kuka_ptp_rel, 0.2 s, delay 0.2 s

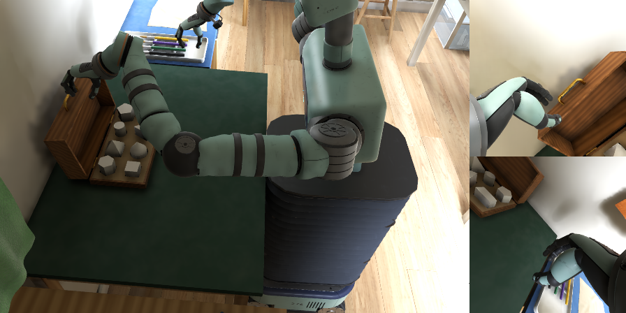R joints 130 106 -124 130 -130 59 -137, 466 -342 958, 0 -2 -100, 100 -1 0, 36, tips 13 15 105, 18 63 105, 3 64 105. L joints 98 35 -58 76 70 -93 87, 690 36 1051, 26 0 -97, -97 2 -26, 30, tips 12 -18 104, 18 -61 105, 3 -60 105. Torso joints 187. Base. Camera 299 790 1728, -1 -65 -76, -100 -5 5

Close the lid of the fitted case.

R: PTP_REL {A1 0.01, A2 1.83, A3 0.28, A4 0.39, A5 0.40, A6 0.46, A7 -1.93}
R: GRIP(35.8)
L: PTP_REL {A1 2.24, A2 -5.87, A3 0.06, A4 -13.05, A5 -0.84, A6 5.81, A7 -7.10}
L: GRIP(29.5)
